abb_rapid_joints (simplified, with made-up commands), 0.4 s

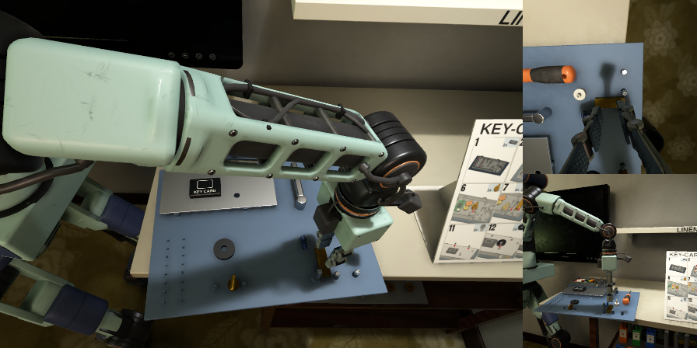R joints 28 54 48 82 -43 63 -1, 609 11 79, 0 0 -100, 49 -87 0, 26. Torso joints 309. Base. Camera 506 -229 613, -7 59 -81, 99 16 3
MoveAbsJ [27.8,54.4,48.1,81.6,-42.7,63.1,-1.2], v10, fine, tool0;
g_MoveTo 26.5;
Set_torso [308.7];
Set_base [0.0,0.0,0.0];

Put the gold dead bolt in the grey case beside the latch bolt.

MoveAbsJ [31.5,58.5,55.7,81.9,-50.1,66.0,-38.8], v80, fine, tool0;
g_MoveTo 26.8;
Set_torso [309.6];
